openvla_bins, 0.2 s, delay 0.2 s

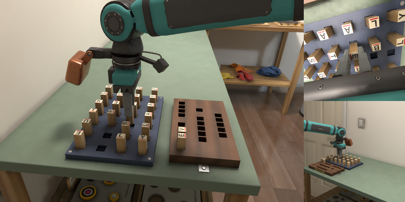R -58 22 614, -1 88 48, -12 48 -87, 17. Camera 371, 1 -87 -49

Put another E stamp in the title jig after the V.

146 124 118 128 176 155 0
